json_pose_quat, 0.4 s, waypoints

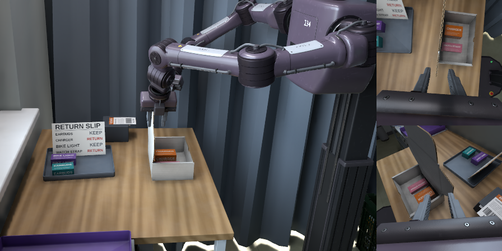R 504 -405 207, 45 65 -61, 82 -58 -2, 35. L 571 -82 244, -1 -41 -91, -100 4 0, 35. Base. Camera 774 1217 792, -22 -90 -39, -98 21 6
{"right": {"position": [0.504, -0.405, 0.207], "rotation": [0.209, -0.799, -0.409, -0.388], "gripper": 0.035}, "left": {"position": [0.571, -0.082, 0.244], "rotation": [0.150, 0.678, -0.704, 0.147], "gripper": 0.035}, "base": [0.000, 0.000, 0.000]}

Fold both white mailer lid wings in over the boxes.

{"right": {"position": [0.544, -0.400, 0.221], "rotation": [0.194, -0.740, -0.573, -0.292]}, "left": {"position": [0.579, -0.074, 0.227], "rotation": [0.135, 0.676, -0.712, 0.136]}}
